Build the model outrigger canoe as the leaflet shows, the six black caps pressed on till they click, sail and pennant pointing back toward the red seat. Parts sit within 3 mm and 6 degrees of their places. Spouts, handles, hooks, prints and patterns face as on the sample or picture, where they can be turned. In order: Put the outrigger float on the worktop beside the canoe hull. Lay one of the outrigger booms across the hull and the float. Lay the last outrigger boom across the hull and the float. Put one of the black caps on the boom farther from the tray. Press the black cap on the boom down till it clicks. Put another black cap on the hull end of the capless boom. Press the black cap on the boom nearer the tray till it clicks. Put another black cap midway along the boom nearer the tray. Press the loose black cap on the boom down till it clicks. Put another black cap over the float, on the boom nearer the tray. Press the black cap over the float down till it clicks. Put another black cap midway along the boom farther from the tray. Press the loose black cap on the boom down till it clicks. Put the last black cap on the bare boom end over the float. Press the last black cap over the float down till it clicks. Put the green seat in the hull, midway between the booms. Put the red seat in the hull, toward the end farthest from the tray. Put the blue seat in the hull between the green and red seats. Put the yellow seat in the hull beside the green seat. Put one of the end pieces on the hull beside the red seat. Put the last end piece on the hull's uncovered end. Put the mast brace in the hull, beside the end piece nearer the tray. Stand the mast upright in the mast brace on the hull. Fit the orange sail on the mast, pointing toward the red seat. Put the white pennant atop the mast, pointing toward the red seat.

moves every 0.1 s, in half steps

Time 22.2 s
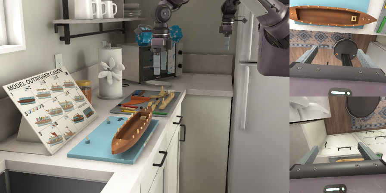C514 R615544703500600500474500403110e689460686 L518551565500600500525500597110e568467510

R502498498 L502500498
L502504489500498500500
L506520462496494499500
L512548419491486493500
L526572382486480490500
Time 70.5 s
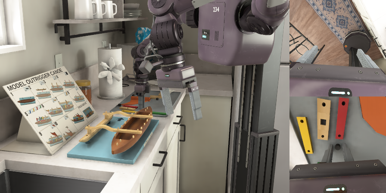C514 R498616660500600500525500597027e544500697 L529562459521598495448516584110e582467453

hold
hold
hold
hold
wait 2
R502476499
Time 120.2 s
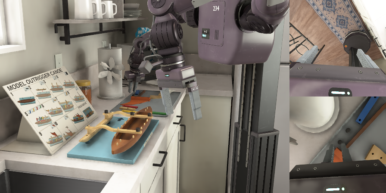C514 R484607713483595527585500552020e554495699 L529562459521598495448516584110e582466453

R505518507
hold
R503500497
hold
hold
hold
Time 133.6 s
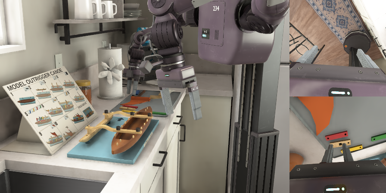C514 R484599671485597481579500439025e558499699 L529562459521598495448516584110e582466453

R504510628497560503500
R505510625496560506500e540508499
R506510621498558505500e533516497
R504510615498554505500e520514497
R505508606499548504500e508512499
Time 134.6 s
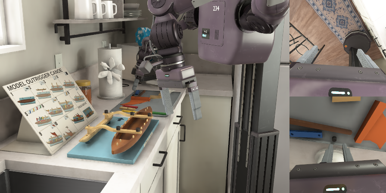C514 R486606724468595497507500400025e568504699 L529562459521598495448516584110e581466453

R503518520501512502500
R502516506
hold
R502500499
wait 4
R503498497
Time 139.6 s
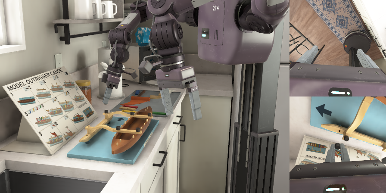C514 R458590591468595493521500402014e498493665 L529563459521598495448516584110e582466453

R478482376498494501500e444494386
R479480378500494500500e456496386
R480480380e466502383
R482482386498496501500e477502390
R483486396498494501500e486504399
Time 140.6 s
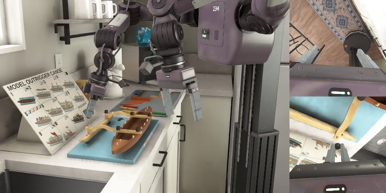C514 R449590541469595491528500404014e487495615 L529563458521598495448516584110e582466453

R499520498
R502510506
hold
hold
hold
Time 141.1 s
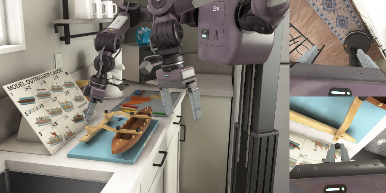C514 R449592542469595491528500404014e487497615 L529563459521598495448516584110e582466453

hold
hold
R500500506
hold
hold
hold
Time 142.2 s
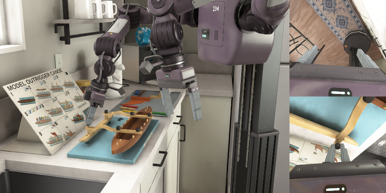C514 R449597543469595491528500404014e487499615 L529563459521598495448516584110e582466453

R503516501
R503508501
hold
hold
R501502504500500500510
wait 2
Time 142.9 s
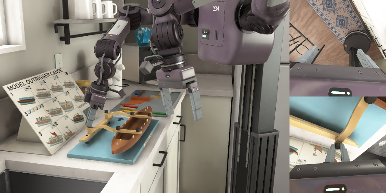C514 R449598542468594491528500404014e487500614 L529563459521598495448516584110e582466453

hold
hold
R503498503
hold
R503490503502500495500
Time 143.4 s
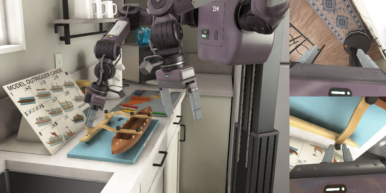C514 R449599543469595491528500404024e487500615 L529563459521598495448516584110e582466453

R503484503504500486500
R503484503507500472500
R504490505512500462500
R505492502511500464500
R507492502506502475476
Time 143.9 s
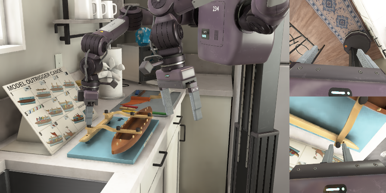C514 R450596543494600499528501404024e489501604 L529563459521598495448516584110e582466453

R506494504504500486500
hold
R502498506500500500500
hold
hold
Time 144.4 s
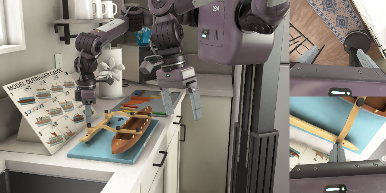C514 R450595543500600500528500404000e491501600 L529563459521598495448516584110e582466453

R503502503
R503510503
R503520503
R504524505
R504532505
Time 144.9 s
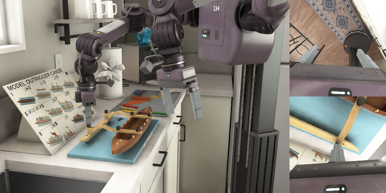C514 R450597543499600500528500404000e491502600 L530562459521598495448516584110e582466453

R504534505
hold
hold
R504534505
R504532505
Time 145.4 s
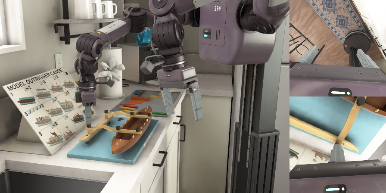C514 R450597543499600500528500404000e491503598 L530563459521598495448516584110e581466453

R504522505
R504512505
R504500505e498494501
R504492505e498490501
R504490505e499492498
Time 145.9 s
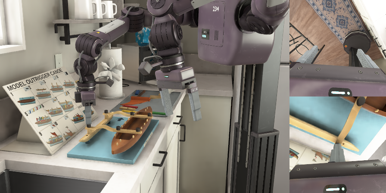C514 R450596543500600501528500404000e491501599 L528563458522598495448516584110e582466453

hold
R506502504
R504514505
R501520504
R501524504
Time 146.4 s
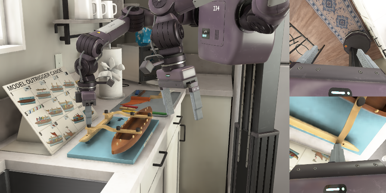C514 R450597543500600500528500404000e491501599 L529562459521598495448516584110e582466453

R501534504
R502540506
R502542506
hold
hold
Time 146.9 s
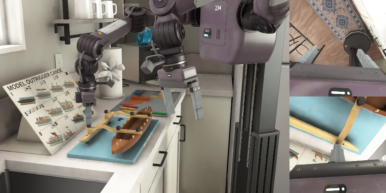C514 R450597543499600500528500404000e492502598 L530562459521598495448516584110e581466453

hold
R504518505
R504496505500500500530
R508472512500494500500
R517452524499486503500
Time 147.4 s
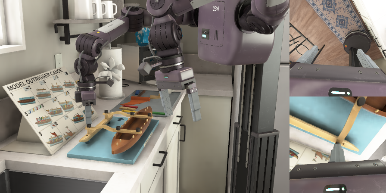C514 R450595543500600500530500405000e490500601 L528563458522597495448516584110e581466453

R535460547498470505500
R549484568496452506500e483468593
R555500580496442506500e490478601
R557506584496438506500e499484600
R556508582495436504500e507486599
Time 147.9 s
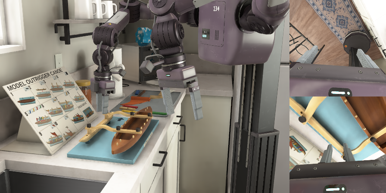C514 R462591561495600496568501427030e487492629 L529562459521598495448516584110e582466453

R558506582493436505500e516486600
R560506583493438505500
R560502583492438503500
R562504582492438501500
R562504582492438501500
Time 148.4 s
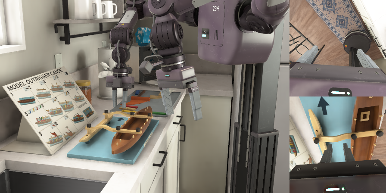C514 R478592583497599486598500478030e495490658 L529563459521598495448516584110e582466453

R560504583494436500500e555512591
R560506583494436500500e564522588
R562506582493436498500e571526583
R562504582492436496500e575524576
R561504585492436496500
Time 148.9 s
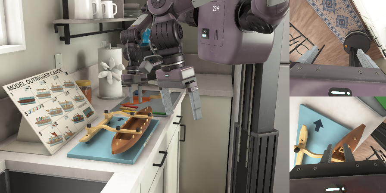C514 R494593606508598480592500538030e515495683 L529562459521598495448516584110e582466453

R563504584492438496500
R562504582494438496500
R562506580496438495500
R556510578495442493500
R549516570495448493500
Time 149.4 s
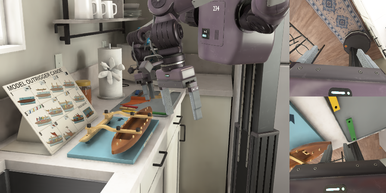C514 R509595627523596482561500580030e535499694 L529562459521598495448516584110e582466453

R538532555499458496500
R529546541499470498500
R517550524499484498500
R508546510500492500500
R505536502
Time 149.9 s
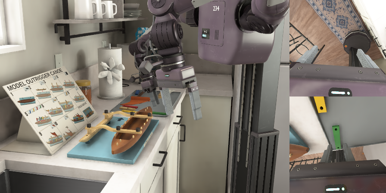C514 R517607638530595488534500594030e534499694 L529563459521598495448516584110e582466453

R504522499
R502510499
hold
hold
hold
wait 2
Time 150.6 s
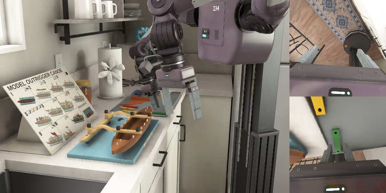C514 R517610638530595488534500594030e532500694 L529563459521598495448516584110e582466453

R501498497
R502500495
R503500497
hold
hold
R506510500502500499500
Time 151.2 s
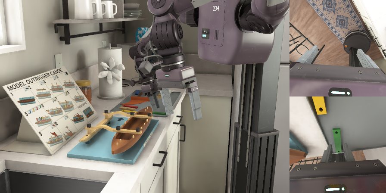C514 R517610638530595488534501594030e532500693 L529563459521598495448516584110e582466453

R512522498
R511524496
R509520497
hold
R504502501
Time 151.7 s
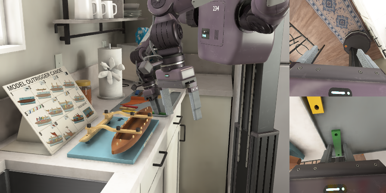C514 R519616637531595489534499594030e528500692 L529563459522598495448516584110e582466453

hold
R502500499500500500470
R502498499
hold
hold
hold
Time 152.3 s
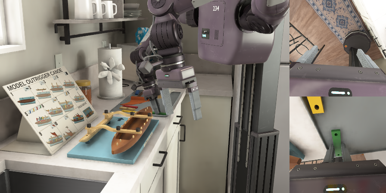C514 R519615637531595489534499594019e528500692 L529563459521598495448516584110e582466453

hold
hold
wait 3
R502478499
R501452497
R499424484
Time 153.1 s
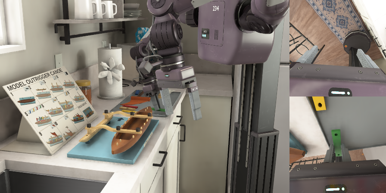C514 R519608637530595489535500594018e531500693 L529563459522598495448516584110e582466453

R491406463
R480418431500496500500
R472444402
R466468383501494497500
R462484378499494498500
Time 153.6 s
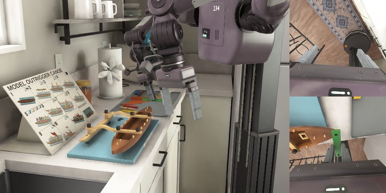C514 R511592613531595491531499595018e517498685 L529563459522598495448516584110e581466453

R464492377498496501500
R467494380498496501500e408492394
R468492382498496501500
R466492383499494503500
R468492388
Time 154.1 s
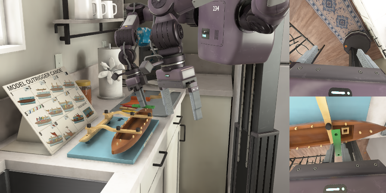C514 R502591583531595492527500596018e493496656 L529563459521598495448516584110e582466453

R471494398500496500500
R474496412
R476498426498496501500
R483506445
R488514460
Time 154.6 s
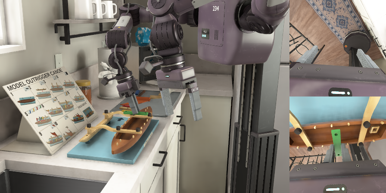C514 R495591559532595493524500597018e487498632 L529563458521598495448516584110e582466453

R495518479
R498518494
R499510503
hold
R503500503
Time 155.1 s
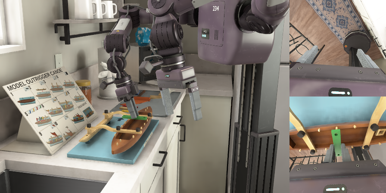C514 R494594556532595492524500597018e487500628 L529563459521598495448516584110e582466453

R503500503
hold
hold
R502498506
hold
R502498506
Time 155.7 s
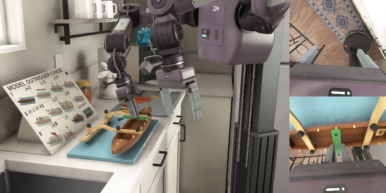C514 R494594556532595492524500597018e487500629 L529563459521598495448516584110e582466453

hold
hold
R501500502
R501504502e499494490
R503514503500498500500e501502489
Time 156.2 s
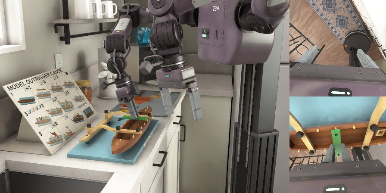C514 R494595556532595493524500597018e487499629 L529563459521598495448516584110e582466453

R503518501e501510489
R503518501
R501516504
R501516504
R501512504
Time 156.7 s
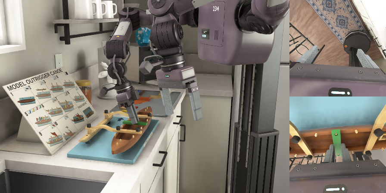C514 R494600556532595493523500597018e487502627 L529563459521598495448516584110e582466453

hold
hold
R501502502500500500510
hold
hold
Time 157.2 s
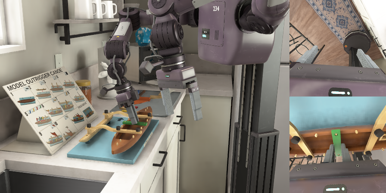C514 R494600556532595493523500597018e487502627 L529563459521598495448516584110e582466453

hold
hold
hold
R503498503
hold
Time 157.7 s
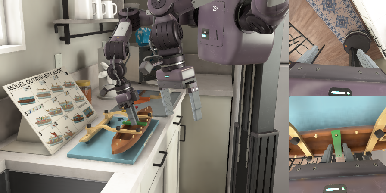C514 R494601556532595493523500597028e487502627 L529563459521598495448516584110e582466453

hold
hold
hold
R495478504
R489456506
R486440515499500503500
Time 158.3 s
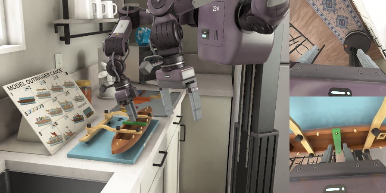C514 R493597556532595493523500597028e487500628 L529563459521598495448516584110e582466453

R490438531501502502500
R493460566501504504500
R494492599503504508500
R492512619503506509500e523494596
R493520627501506510500e535492600
